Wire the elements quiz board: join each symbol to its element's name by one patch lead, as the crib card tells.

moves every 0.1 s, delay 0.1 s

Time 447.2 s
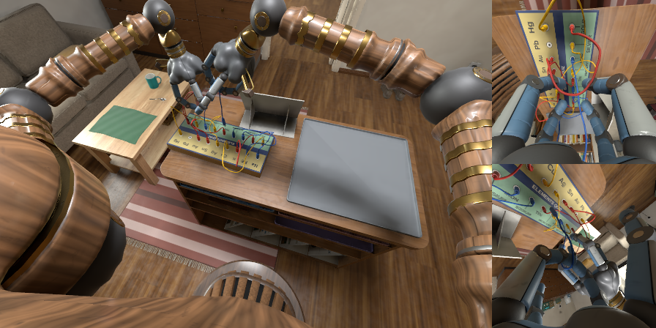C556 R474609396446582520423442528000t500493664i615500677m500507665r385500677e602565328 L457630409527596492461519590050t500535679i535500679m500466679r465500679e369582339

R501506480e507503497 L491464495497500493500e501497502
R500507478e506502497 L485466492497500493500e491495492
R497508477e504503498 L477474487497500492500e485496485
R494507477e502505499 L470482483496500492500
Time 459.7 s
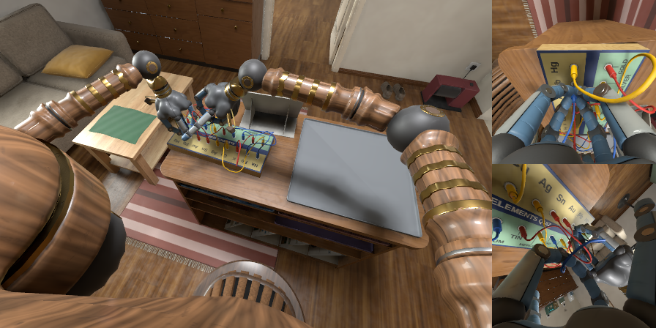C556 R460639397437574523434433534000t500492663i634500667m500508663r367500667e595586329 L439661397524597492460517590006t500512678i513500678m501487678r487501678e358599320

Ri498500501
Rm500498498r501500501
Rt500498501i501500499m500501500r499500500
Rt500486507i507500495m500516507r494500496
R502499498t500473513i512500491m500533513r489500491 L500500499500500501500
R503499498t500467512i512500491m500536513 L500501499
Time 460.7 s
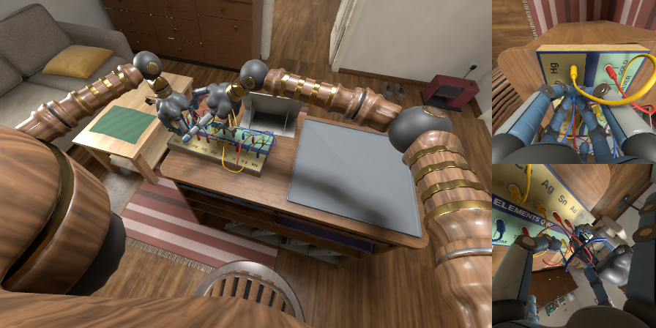C556 R462639397437574523434433534072t500453679i642500661m500546677r355500658e597586328 L439662398523597492460517590006t500512678i513500678m501487678r487501678e359599321

R503500497i505500496 L500503499
hold
R501499499t500501500
Rm500499500
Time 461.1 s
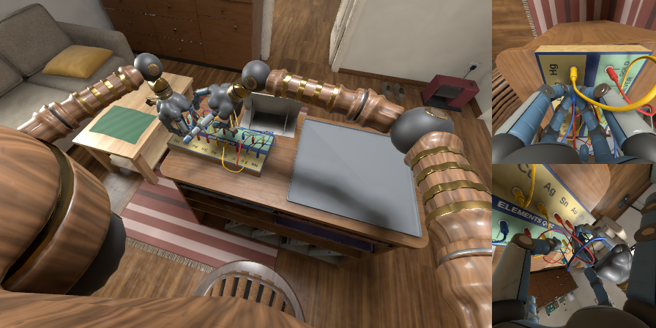C556 R463639396437574523434433534072t500454678i646500658m500546677r355500658e597587328 L439663398523597492460517590006t500512678i513500678m501487678r487501678e359600321

hold
hold
R504495496 L500503498501500499500t500477484i465500473m499535474r536499473
R508491492 L500506498502500499500t500476482i463500471m499537472r537499471
R513485487 L500509498
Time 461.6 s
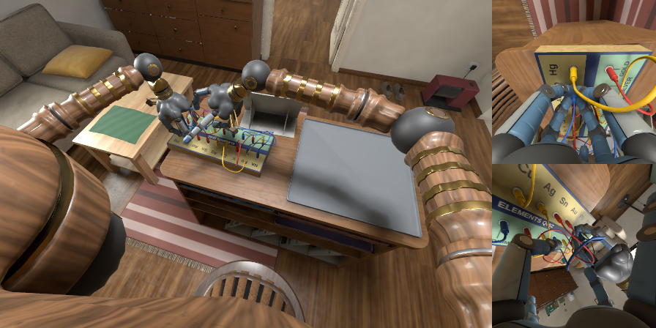C556 R464638396437574523434433534070t500455678i646500658m500545677r355500658e600586327 L439664398524597493461516590005t500512678i512499678m501487678r487501678e358601319

R516480482 L500511499t500476483
R520476480e522487493 L501510499500500500500
R521473479e523486492 L501506499
R522470480e524484491 L501504499
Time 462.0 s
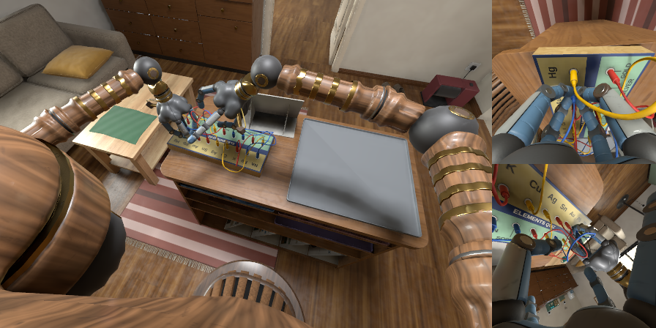C556 R471629388437574524434433534070t500455678i646500657m500545677r355500658e610581324 L439665398524597494461516591005t500511677i512499678m501487678r488500678e359602319

R521469481 L501501499
R520467483
R519466485
R517466488e514484493
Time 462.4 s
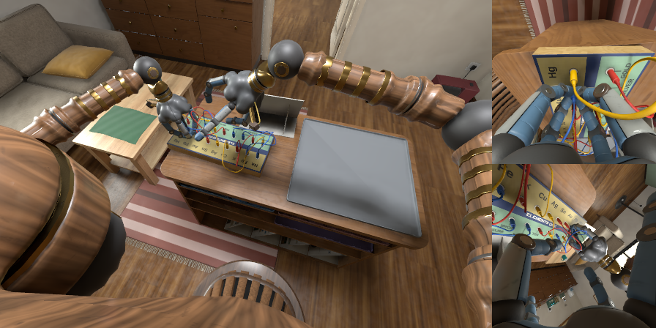C556 R480615381437574524434433534070t500455678i646500657m500545677r355500658e620574320 L439665398524597494461516591005t500512677i512499678m501487678r488501678e359602319

R514469492e510484495
R509476496e506489497
R505484497e502494499
Re499497501
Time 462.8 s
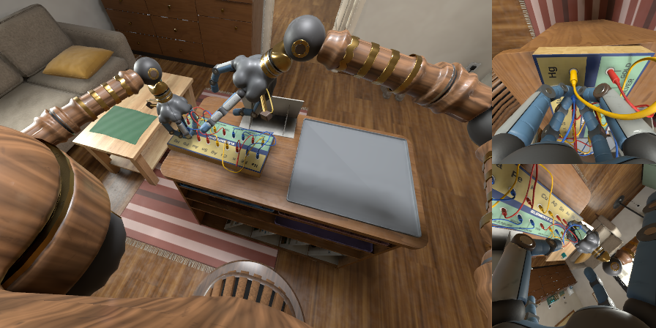C556 R485604378437574523434433534070t500455678i646500657m500545677r355500658e623569318 L439666398524597494461516591005t500512677i512499678m501487678r488501678e359602319

R501498498 Le500502501
R501498499
hold
hold
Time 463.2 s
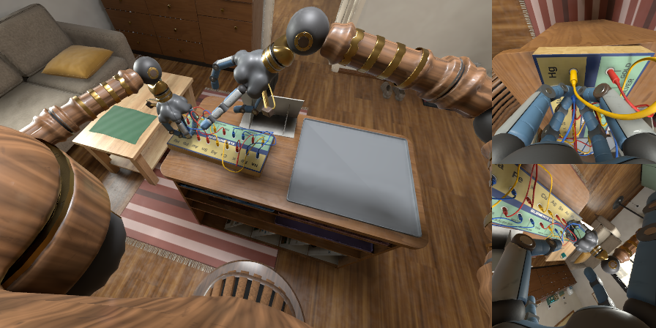C556 R486603378437574523434433534070t500455678i646500657m500545677r355500658e623567318 L439665398524597494461516591005t500512677i512499678m501487678r488501678e358601319

hold
Lt500480485i468501475m499532476r532499475
Lt500498494i489501489m499511489r511499489
Lt500520501i516501499m499485499r485499499
L500501499t500525502i525500501m499475502r475499501
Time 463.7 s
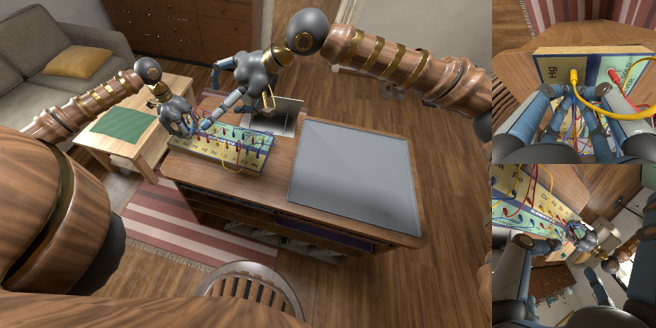C556 R486603378437574523434433534070t500455678i646500657m500545677r355500658e623567318 L439666398524597493461516591010t500516675i514500675m501486675r486501675e358602319

Lt500525503i528500503m499472504r472499503
Lt500512502i517500503m500483503r476500503
Lt500508502i507500502m500495501r484500502
Lt500504501r494500501
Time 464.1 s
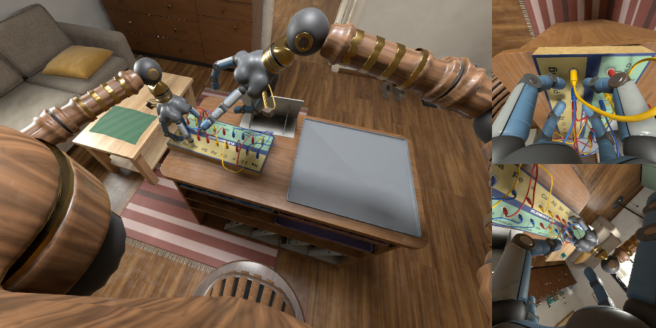C556 R486603378437574523434433534070t500455678i646500657m500545677r355500658e623567318 L439666398524597494461516591056t500537678i536500677m500461679r457500678e358602319

Lt500498499i496500499m500508498r509500498
Lt500491497i488500495m500515494r520500494
Lt500485494i480500491m500522490r526500490
Lt500488495r519500492
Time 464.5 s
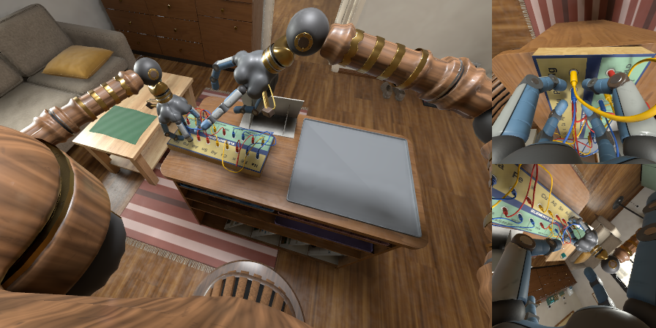C556 R486603378437574523434433534070t500455678i646500657m500545677r355500658e623567317 L439666398524597494461516591035t500529675i525500673m500475673r473500674e358602319

L501495498t500509504i512500505m500487505r488500506
L501490498r478500510
L501483499r475500510
L501474499i507500503r488500504
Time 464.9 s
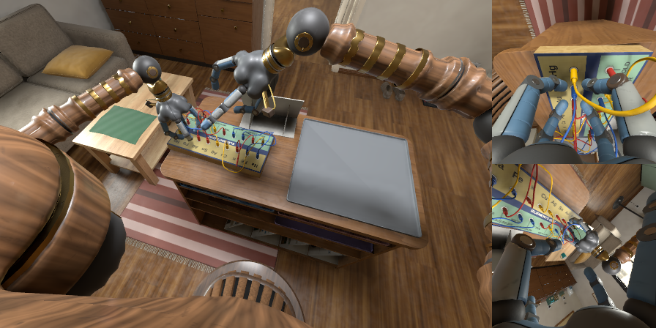C556 R486603378437574523434433534070t500455678i646500657m500545677r355500658e623567317 L439662398524597494461516591053t500537679i535500678m500464678r461500680e358600319

L501467499m500498501
L500463499r499500500e498482507
L500461499r503500499e498478508
L501460498r505500498e499479508
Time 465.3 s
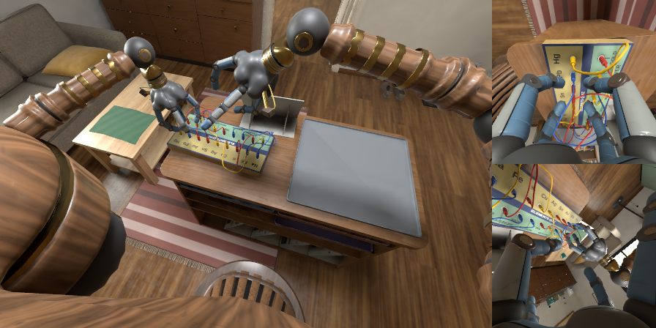C556 R486603378437574523434433534070t500455678i646500657m500545677r355500658e623567317 L439646398524597494460515591056t500538679i538500679m500462679r457500681e356592321

L501460499r505500498e500480508
L500460499e500479508
L499460499e500479507
L498461498r501500500e500480506
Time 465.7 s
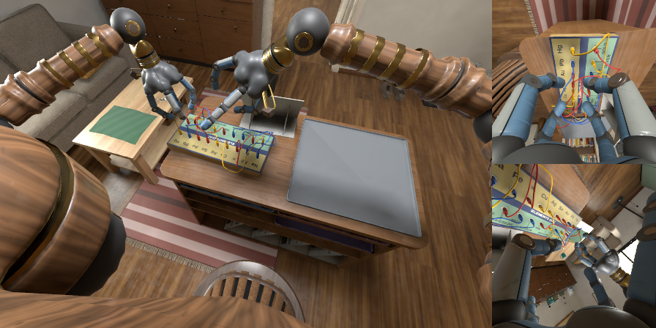C556 R486603378437574523434433534070t500455678i646500657m500545677r355500658e623567317 L438629398524597494461515591056t500538679i538500679m500462679r461500679e355582323

L496461498e500480505
L494461498e500480504
L491463498e500480503
L488469497e497483498
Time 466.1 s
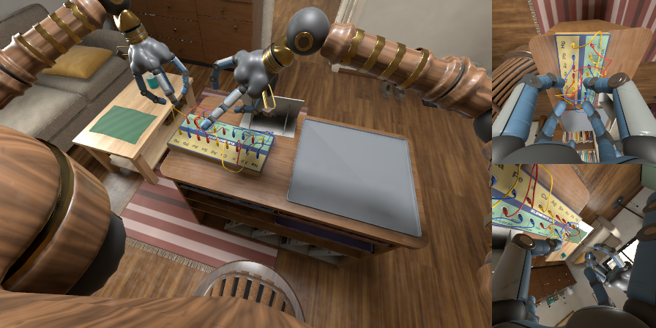C556 R486603378437574523434433534070t500455678i646500657m500545677r355500658e623567317 L435612397524597494461515591056t500538679i538500679m500462679r462500679e354573324

L487476497e497486497
L490484498e498486498
L494491498e498487498
hold
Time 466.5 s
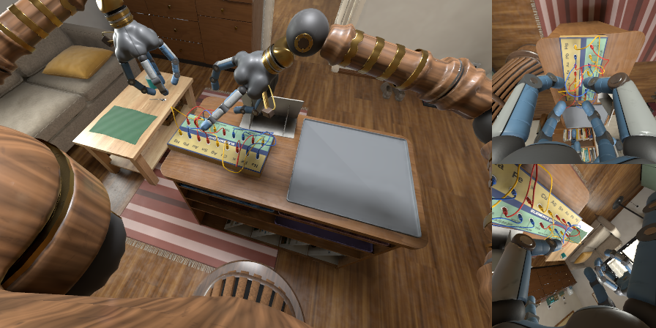C556 R486603378437574523434433534070t500455678i646500657m500545677r355500658e624567317 L431604397524597494461516591056t500538679i538500679m500462679r462500679e353566322

hold
hold
hold
hold
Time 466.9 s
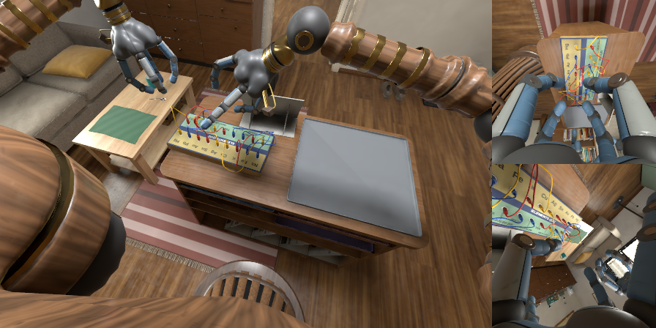C556 R486602378437574523434433534070t500455678i646500657m500545677r355500658e623567317 L431604397524597494461516591056t500538679i538500679m500462679r462500679e352565321

hold
hold
hold
hold
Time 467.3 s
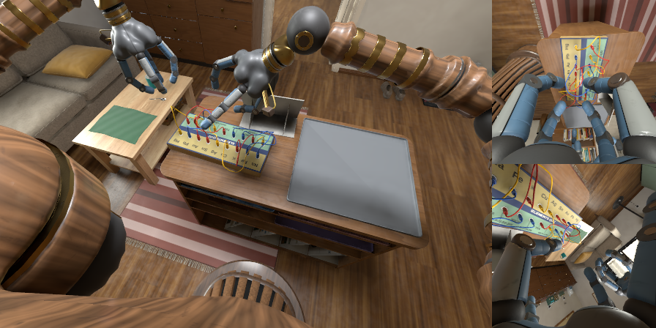C556 R486602378437574523434433534070t500455678i646500657m500545677r355500658e623567317 L431604397524597494461516591056t500538679i538500679m500462679r462500679e352565321

hold
hold
hold
hold
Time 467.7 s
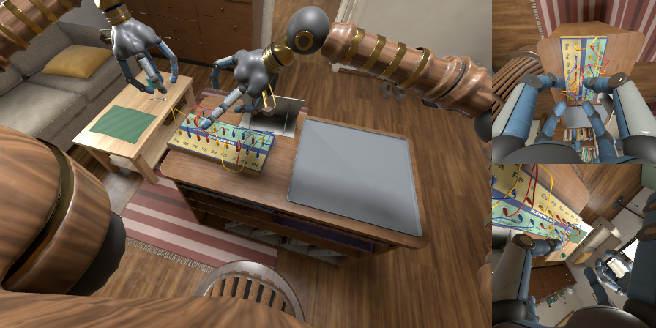C556 R486602378437574523434433534070t500455678i646500657m500545677r355500658e623567317 L431604397524597494461516591056t500538679i538500679m500462679r462500679e352565321

done
